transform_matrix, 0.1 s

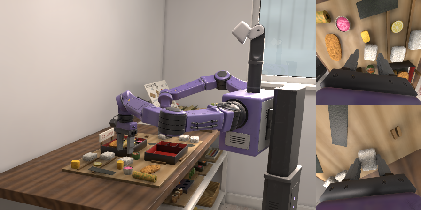R 572 -102 37, 0 0 -100, 99 -17 0, 47. L 460 391 84, 0 0 -100, 99 -14 0, 53. Base. Camera -483 1596 542, 54 -83 -17, -83 -55 4
right matrix: 0.169 0.986 -0.001 0.572 0.986 -0.169 0.000 -0.102 0.000 -0.001 -1.000 0.037; gripper: 0.047
left matrix: 0.137 0.991 0.002 0.460 0.991 -0.136 -0.004 0.391 -0.004 0.003 -1.000 0.084; gripper: 0.053
base: 0.000 0.000 0.000

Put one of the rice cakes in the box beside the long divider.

right matrix: 0.170 0.986 -0.001 0.572 0.986 -0.170 0.000 -0.102 0.000 -0.001 -1.000 0.037; gripper: 0.044
left matrix: 0.136 0.991 0.002 0.460 0.991 -0.136 -0.004 0.391 -0.004 0.003 -1.000 0.084
